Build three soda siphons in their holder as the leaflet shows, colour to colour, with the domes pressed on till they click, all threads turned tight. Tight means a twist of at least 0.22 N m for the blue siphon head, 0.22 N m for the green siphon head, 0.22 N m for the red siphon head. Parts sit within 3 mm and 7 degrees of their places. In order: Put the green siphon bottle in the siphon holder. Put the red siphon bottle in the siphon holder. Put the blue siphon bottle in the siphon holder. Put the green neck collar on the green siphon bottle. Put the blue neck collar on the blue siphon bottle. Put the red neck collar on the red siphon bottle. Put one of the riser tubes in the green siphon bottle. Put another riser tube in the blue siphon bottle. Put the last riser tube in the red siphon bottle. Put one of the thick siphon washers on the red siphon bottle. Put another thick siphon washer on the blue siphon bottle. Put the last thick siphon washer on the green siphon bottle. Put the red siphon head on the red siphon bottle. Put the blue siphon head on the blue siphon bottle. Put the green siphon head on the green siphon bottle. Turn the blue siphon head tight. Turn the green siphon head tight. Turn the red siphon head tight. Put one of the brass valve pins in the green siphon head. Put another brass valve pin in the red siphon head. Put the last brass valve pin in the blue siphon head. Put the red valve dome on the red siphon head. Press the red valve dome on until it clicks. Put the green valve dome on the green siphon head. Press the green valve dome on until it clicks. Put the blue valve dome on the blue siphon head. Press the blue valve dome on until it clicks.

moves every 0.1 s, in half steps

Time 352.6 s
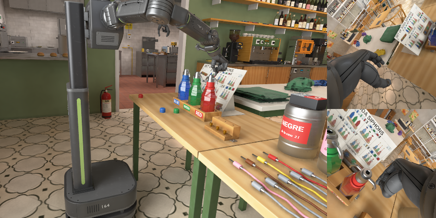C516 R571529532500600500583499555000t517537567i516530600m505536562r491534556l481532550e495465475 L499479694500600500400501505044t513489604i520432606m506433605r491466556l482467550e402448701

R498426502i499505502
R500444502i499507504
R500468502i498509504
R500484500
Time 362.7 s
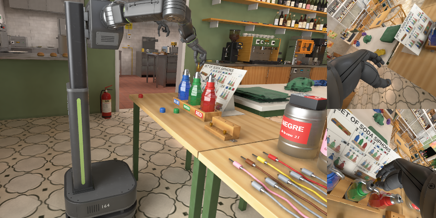C516 R553522572500600500597500523005t513530605i521549606m506547605r491536547l482535543e509461495 L499479694500600499400500505044t513489604i520432606m506433605r491466556l482467550e402448701

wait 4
R498498498
hold
Rt504516495i497489496
hold
hold
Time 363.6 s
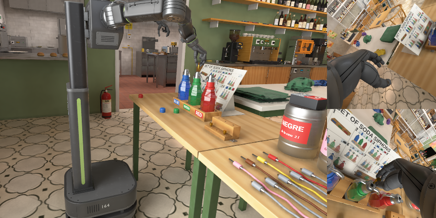C516 R553522571500600500597500523005t514530605i521549606m506547605r491536547l482535543e509461494 L499479694500600499400500505044t513489604i520432606m506433605r491466556l482467550e402448701

R497500495502500498500
R494502491505500495500
R490504488508500491500t502515494i497488495m499496498
R492506490507500493500
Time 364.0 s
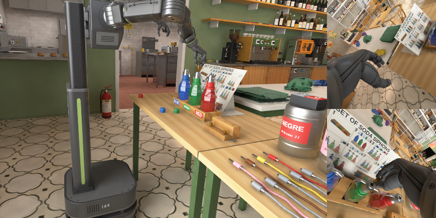C516 R553523571503600502597497523005t514530605i521549606m505546605r491536547l482535543e508462492 L499479694500600499400500505044t513489604i520432606m506433605r491466556l482467550e402448701

R495508495
R498510498
R498512500
R498512500
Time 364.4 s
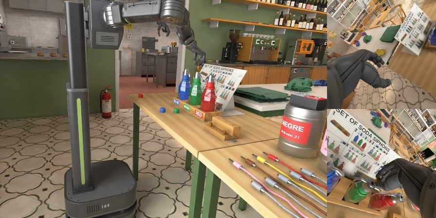C516 R552524570504600504597495523005t513530605i522549605m505546604r491536547l482535543e508463491 L499479694500600499400500505044t513489604i520432606m506433605r491466556l482467550e402448701

R496512499
R498510498
R498510498
R498510498
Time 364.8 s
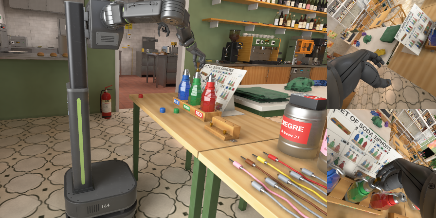C516 R552527570504600504597495523004t513530605i522549606m505546604r491536547l482535543e508464492 L499479694500600499400500505044t513489604i520432606m506433605r491466556l482467550e402448701

R498512500i496488495m500498499
R498512500
R498510500
R498506498
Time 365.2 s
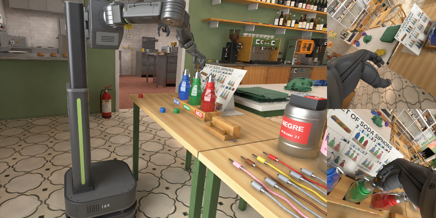C516 R552529570504600504597495523005t513530605i521549606m505546604r491536547l482535543e508465492 L499479694500600499400500505044t513489604i520432606m506433605r491466556l482467550e402448701

hold
hold
hold
Rt501507498i498493498m500499500
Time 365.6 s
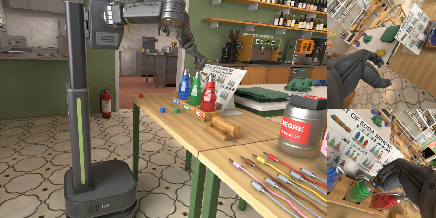C516 R552529570504600504597495523005t513530605i520549606m505546604r491536547l482535543e508465492 L499479694500600499400500505044t513489604i520432606m506433605r491466556l482467550e402448701

R498496498t499500500i500499500m500499500
Rt500499500i500501500m500501500
R498494500t500499500i500501500m500502500
R498482500t500498500i500502500m500503500
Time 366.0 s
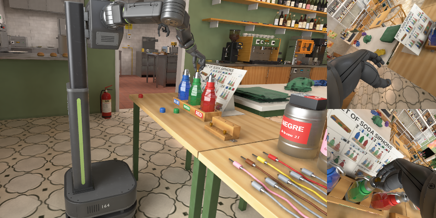C516 R552529570504600504597495523009t513528605i521552606m505547605r491536547l482535543e508465492 L499479694500600499400500505044t513489604i520432606m506433605r491466556l482467550e402448701

R497468495t500498500i500503500m500503500
R494460479500506500500t500493499i500508499m500510500r500499503l500500501
R491464458500514500500t500488499i499512499m500515500l501498503
R489490429500524500500t500488500i499511500m501514501r500498506l500498504
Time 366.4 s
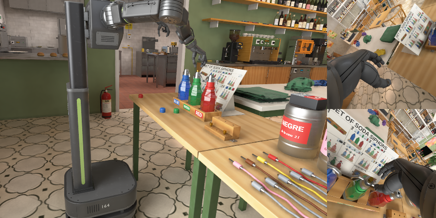C516 R551523566505600504598495518028t513519604i520561605m505559605r491535550l482534545e506463489 L499479694500600499400500505044t513489604i520432606m506433605r491466556l482467550e402448701

R485520404500530502500l500499502e461508446
R482540389500536502500i500502500r500500503l500500501
R483546383500538502500m500501500r500500502l500500501
R483548383500538502500r500500502
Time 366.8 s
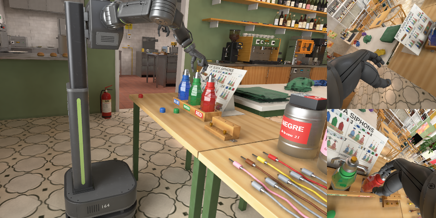C516 R549528549504600503600496499039t513513605i520565606m505565606r491534553l482533547e498466478 L499479694500600499400500505044t513489604i520432606m506433605r491466556l482467550e402448701

R487550384498538502500l500500501
R493548385498538502500l501500501
R499548384500540502500r500500501l501500501
R505550383500540502500l501500501
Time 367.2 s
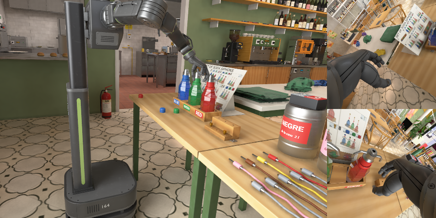C516 R548538525504600502596497472039t513513605i520565605m505565606r492534555l482533549e488469469 L499479694500600499400500505044t513489604i520432606m506433605r491466556l482467550e402448701

R513550384500540502500l500500502
R521550388497540504500
R528550389498540502500
R538550393498538502500
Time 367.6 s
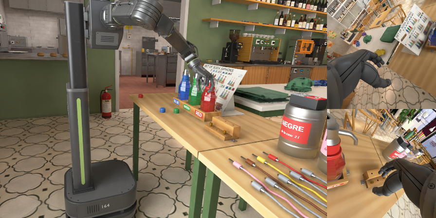C516 R552548505502600501586499450039t513513605i520565605m505565606r492534556l482533550e484471466 L499479694500600499400500505044t513489604i520432606m506433605r491466556l482467550e402448701

R544548392498538502500e518502511
R550546395500538502500e529500520
R553546398500538502500
R557544401498538500500
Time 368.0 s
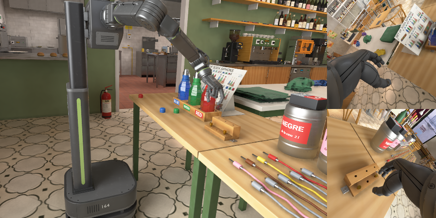C516 R561557486500600501572500431039t513513605i520565605m505565606r492534556l482533550e487472469 L499479694500600500400500505044t513489604i520432606m506433605r491466556l482467550e402448701

R556546403498538500500
R550548414498534500500
R542552428498526500500
R527550454498516500500
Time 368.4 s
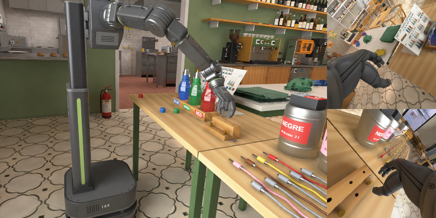C516 R570566471500600500557500418039t513513605i520565605m505565606r492534556l482533550e496476476 L499479694500600500400500505044t513489604i520432606m506433605r491466556l482467550e402448701

R514544478
R505526495
R500510500500502498500
hold
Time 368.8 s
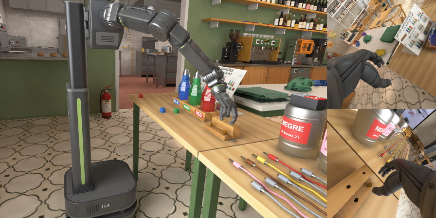C516 R571571469500600500555500417039t513513605i520565605m505565606r492534556l482533550e499480481 L499479694500600500400500505044t513489604i520432606m506433605r491466556l482467550e402448701

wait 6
R498498502
hold
hold
R497512504t500506500i500495500m500494500
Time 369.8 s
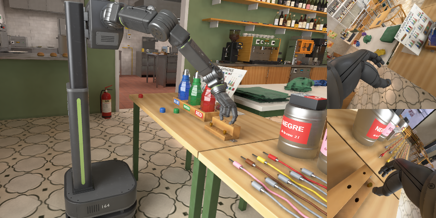C516 R571571470500600500555500417039t513513605i520565605m505565606r492534556l482533550e499480481 L499479694500600500400500505044t513489604i520432606m506433605r491466556l482467550e402448701

R495526503498500502500
R495542503i500495500m500494500
R497548504t500505500i500495500m500494500
R497546504t500505500i500495500m500494500e516530533
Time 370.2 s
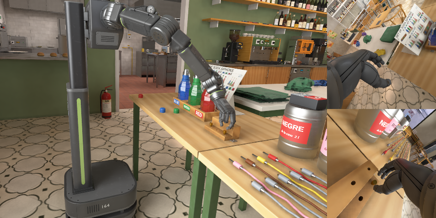C516 R571579470499600499555500417024t513520605i520558605m505556606r492534556l482533550e501484484 L499479694500600500400500505044t513489604i520432606m506433605r491466556l482467550e402448701

R498536502t500505500i500494500m500494500
R498522500t500505500i500494500m500494500
Rt500505500i500494500m500494500
Rt500505500i500494500m500494500
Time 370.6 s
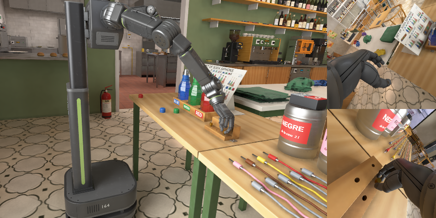C516 R571583470499600499555500417011t513526605i520551606m505549606r492534556l482533550e502487488 L499479694500600500400500505044t513489604i520432606m506433605r491466556l482467550e402448701

Rt500506500i500494500m500494500
Rt500501499i500494499m500499499
Rt500506498i499497499m500497498l500500499
R498498502t501513496i498495498m500495497r500500498l500500498
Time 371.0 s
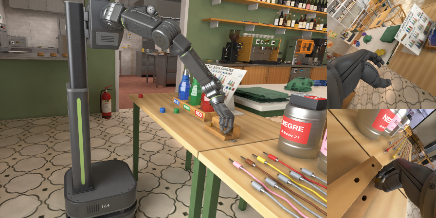C516 R571583470499600499555500417008t513527605i520548606m505547605r492534556l482533550e502487488 L499479694500600500400500505044t513489604i520432606m506433605r491466556l482467550e402448701

Rt501513496l501500498
Ri499495498r500500497l501501498
R498494500i499494497l501501498
R498480500m499494497r500500498
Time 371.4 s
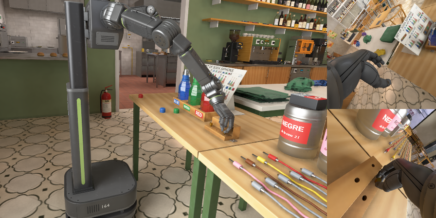C516 R571582470499600499555500417006t513529604i520549605m506547605r492534553l482534547e502487488 L499479694500600500400500505044t513489604i520432606m506433605r491466556l482467550e402448701

R498460502r500500498l500500498
R497432508500498500500r500500498
R497408518502494500500t502512496i498493498r500500498l500500498
R495396536502486500500r500500498
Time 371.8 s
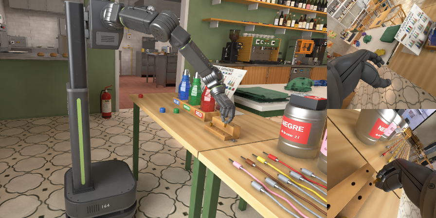C516 R571570472499600499557500418006t513529604i520549605m505546605r492534550l482534545e500480482 L499479694500600500400500505044t513489604i520432606m506433605r491466556l482467550e402448701

R494394556500480500500t502514495i498492497m500494497r500500498l500500498
R492404578500472500500i498491496r500501498
R491414592500468500500t501514495l500501499
R490422600502464500500r500501499l500501499
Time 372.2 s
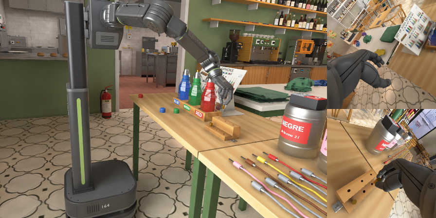C516 R570553486500600499570499429006t513529604i520549605m505546605r492535548l482534543e494473474 L499479694500600499400500505044t513489604i520432606m506433605r491466556l482467550e402448701

R489424604502464500500
R489426606502462500500
R489428606500462500500
R491428606500462502500i499491497r500501499
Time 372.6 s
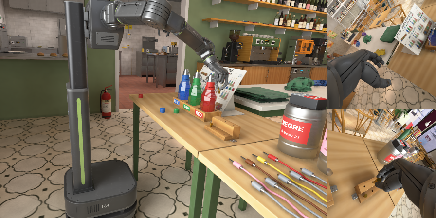C516 R568540504500600499584499446006t513529604i520549605m505546605r492535548l482535543e492470472 L499479694500600500400500505044t513489604i520432606m506433605r491466556l482467550e402448701

R491428606500462502500
R491428606502462502500e517478517 Le502502500
R489428604502462500500e521476520
R489426604502462500500e524474525
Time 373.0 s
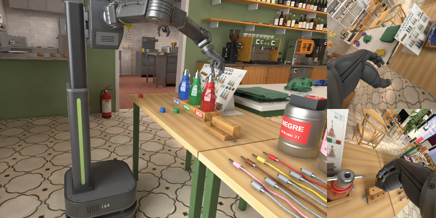C516 R567528523500600499595500468006t513529604i521549605m505546605r492536547l482535543e495466475 L499479694500600500400500505044t513489604i520432606m506433605r491466556l482467550e402449701

R490430602500464500500e526476527
R490446590500468500500e527482529
R491468574502474500500e524488527
R493496548502482500500e517496519
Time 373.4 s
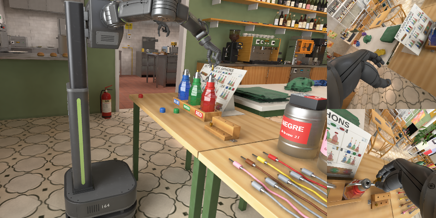C516 R566519539500600499599500486006t513529604i521549605m505546605r492536547l482535543e499463479 L499479694500600499400500505044t513489604i520432606m506433605r491466556l482467550e402448701

R496516524e512502514
R497518508
R498510500
hold
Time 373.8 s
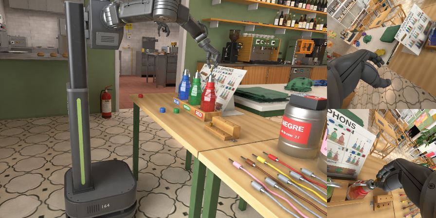C516 R565522541500600499599500489006t513529604i521549605m505546605r492536547l482535543e500463481 L499479694500600499400500505044t513489604i520432606m506433605r491466556l482467550e402449701

hold
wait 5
R498500498
R497504493502500498500
R497508493i498491497m500495498
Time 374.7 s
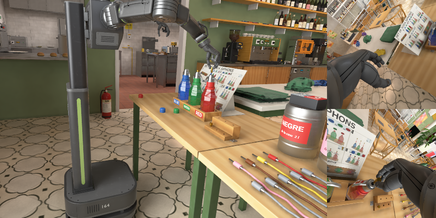C516 R566522540500600500599500489006t513529604i521549605m505546605r492536547l482535543e500463481 L499479694500600499400500505044t513489604i520432606m506433605r491466556l482467550e402449701

R497510495
R498510498
R498512500
R498512500
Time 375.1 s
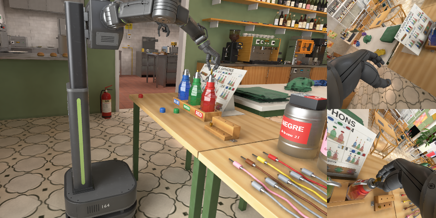C516 R565525540500600500599500489006t513529604i521549605m506547605r492536547l482535543e500464480 L499479694500600499400500505044t513489604i520432606m506433605r491466556l482467550e402449701

R498512500
R498510498
R498510500
R498510500
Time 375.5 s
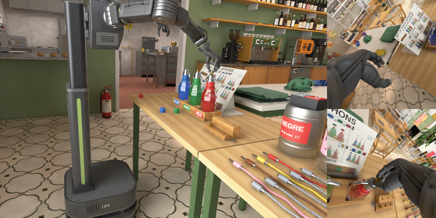C516 R566527540500600500599500488006t513529604i521549605m506547605r492536547l482535543e500465480 L499479694500600500400500505044t513489604i520432606m506433605r491466556l482467550e402449701

R498510500
R498512500
R498510500
R496506499
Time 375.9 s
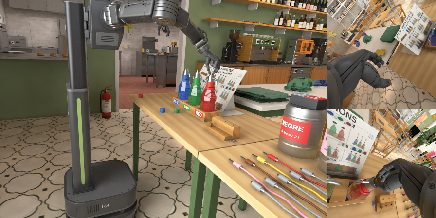C516 R566529540500600500599500488006t513529604i521549605m506547605r492536547l482535543e500466481 L499479694500600499400500505044t513489604i520432606m506433605r491466556l482467550e402449701

hold
hold
hold
R498498500t501507498i499495498m499497499
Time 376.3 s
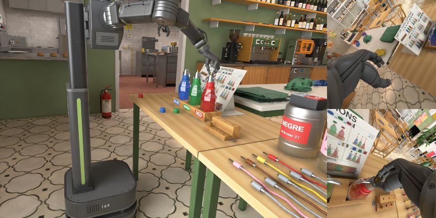C516 R565529540500600500599500489006t513529604i521549605m506547605r492536547l482535543e500466481 L499479694500600500400500505044t513489604i520432606m506433605r491466556l482467550e402449701

Rt500499500i500499500m500499500
R498496500i500501500m500501500
R498494500t500499500i500502500m501502500
R498482500t500499500i500502500m500503500
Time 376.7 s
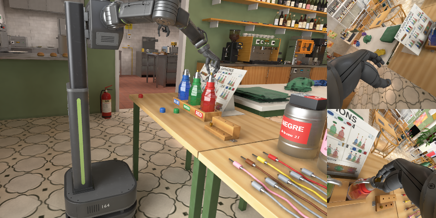C516 R566529540500600500599500488010t513527604i521551606m506548606r492536547l482535543e500466481 L499479694500600499400500505044t513489604i520432606m506433605r491466556l482467550e402449701

R497468495t500498500i500503500m500503500
R495462481500510500500t500492500i499508500m500511500r500500502l500499503
R495470462500520500500t500487500i499513500m500515500r500499503
R493498440500532500500r500499506l501499505
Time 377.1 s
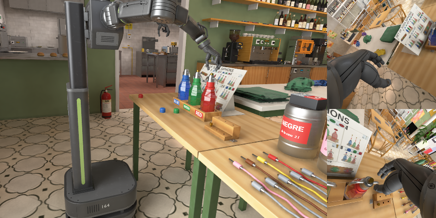C516 R565523536500600501598500481030t513518605i520561606m506561606r492535549l482534545e498465479 L499479694500600499400500505044t513489604i520432606m506433605r491466556l482467550e402449701

R491526425500538500500r500499505
R491544417500544500500l500500502
R491550415500546500500l500500501
R491552415498546500500r500500502l500500501e488510486
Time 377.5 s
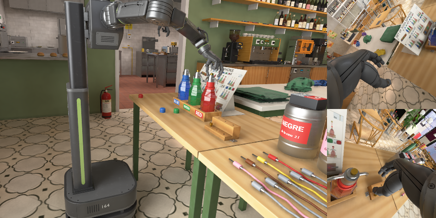C516 R564531521500600501590500456038t513514604i520565606m506565606r492534554l482534548e495467475 L499479694500600499400500505044t513489604i520432606m506433605r491466556l482467550e402449701

R490552413498546500500e490508490
R489554415498544500500l500500501e493508493
R489558415500544500500
R491568417500544500500
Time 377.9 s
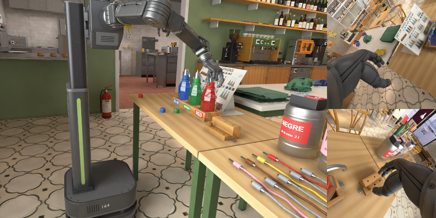C516 R562541506500600501574500433039t513513604i520565606m506565606r492534555l482533549e493469473 L499479694500600499400500505044t513489604i520432606m506433605r491466556l482467550e402449701

R492578421500542500500l500499501
R493586436498534502500r500499500
R493588452498526500500
R494590466498518500500
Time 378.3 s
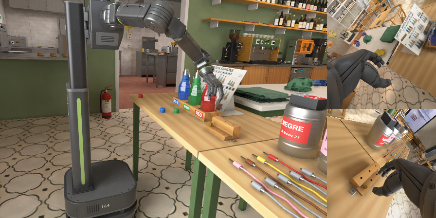C516 R562557495500600500559500419039t513513604i520565606m506565606r492534555l482533550e494473475 L499479694500600500400500505044t513489604i520432606m506433605r491466556l482467550e402449701

R496588479500512500500
R496576489500506500500e525526531
R497558495e523522529
R498532500e515512519
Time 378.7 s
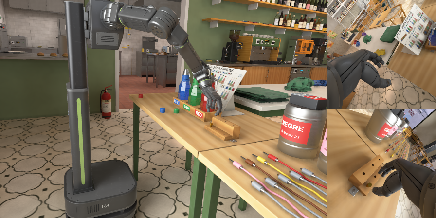C516 R561570493500600500555500417039t513513604i520565606m506565606r492533555l482533550e499478480 L499479694500600500400500505044t513489604i520432606m506433605r491466556l482467550e402449701

R498514500
hold
R498498500
hold
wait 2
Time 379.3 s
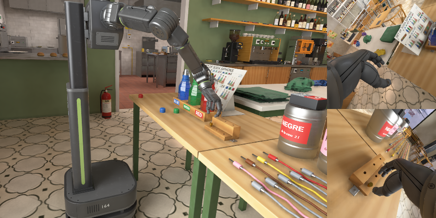C516 R561571493500600500555500417039t513513604i520565606m506565606r492533555l482533550e499478481 L499479694500600500400500505044t513489604i520432606m506433605r491466556l482467550e402449701

R498510500t500505500i500494500m499494500
R498524500
R498542500t500505500i500494500m500494500
R498550502t500504500i500493500m500494500
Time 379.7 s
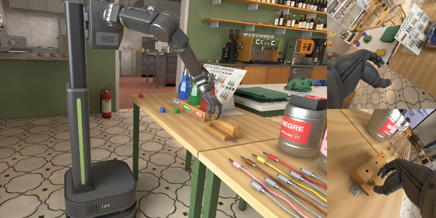C516 R561576493500600500555500417027t513518604i520558606m505558606r492533555l482533550e500480483 L499479694500600500400500505044t513489604i520432606m506433605r491466556l482467550e402449701

R498546502t500504500i500493500m500494500
R498536502t500504500i500493500m500494500
R496520499t500504500i500493499m500494499
R496508499t500505500i500493499m500494499
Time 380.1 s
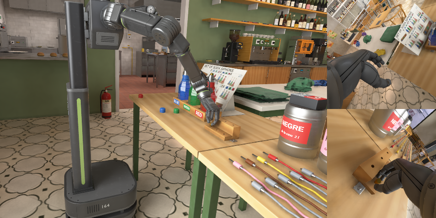C516 R561583493500600500555500417014t513523605i520549605m505551605r492533555l482533550e502484486 L499479694500600500400500505044t513489604i520432606m506433605r491466556l482467550e402449701

Rt500505500i500494500m500494500
Rt500505500i500495500m500495500
Rt499500500i499500500m500497500
Rt500506498i499497498m500498498l501500499
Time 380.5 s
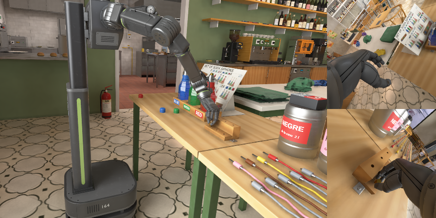C516 R561583493500600500555500417009t513525605i520546606m505547606r492533555l482533550e502484486 L499479694500600500400500505044t513489604i520432606m506433605r491466556l482467550e402449701

Rt501512496i498495497m500496497r500500498l501500498
Rt501515496i499494498m500495497
Rt501513496r500500497l501500498
R498496500t501513496i498493498m499494497l501500498
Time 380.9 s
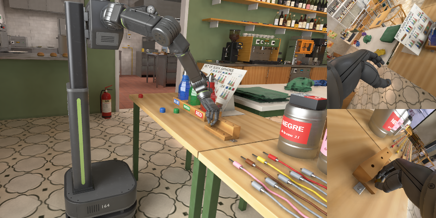C516 R561583493500600500555500417007t513527604i521546605m506547605r492533553l483533548e502484486 L499479694500600500400500505044t513489604i520432606m506433605r491466556l482467550e402449701

R498480500r500500498
R498460502i498492497m499493497r500500498l500500498
R491436515500494500500t501513496r500500498l500500498e490464476
R480422531500488500500r500500498l500500498
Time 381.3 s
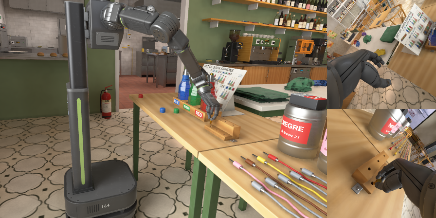C516 R561575494500600500557500418006t513527604i520545605m505547605r492533550l483533546e501481483 L499479694500600500400500505044t513489604i520432606m506433605r491466556l482467550e402449701

R465422559500478500500t501514495r500500498
R453432581500470500500l500501499
R446438596500462500500
R443442601500460500500
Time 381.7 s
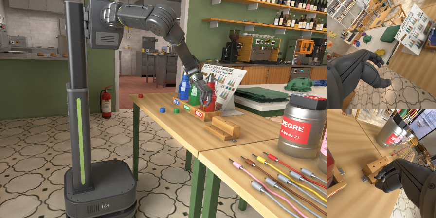C516 R553563508500600499571499430006t513528604i520545605m505547605r492533549l482533544e497475477 L499479694500600499400500505044t513489604i520432606m506433605r491466556l482467550e402449701

R441444601500460500500r499501499l500501499
R442444603502460500500e504486503
R446444604502458502500e512486512
R450444607500458502500e519486518
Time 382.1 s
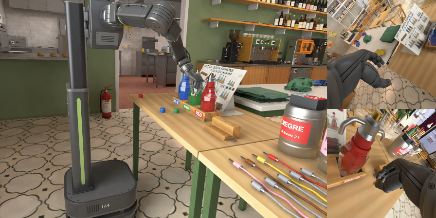C516 R543553527501600500587499450006t513528604i520545605m505547605r491534548l482534543e496473477 L499479694500600500400500505044t513489604i520432606m506433605r491466556l482467550e402449701

R458444608500458502500t500513496m500493496r500501499l500501499e526484525
R463442611500458500500e534482537
R469442612502458500500
R475442613502458500500
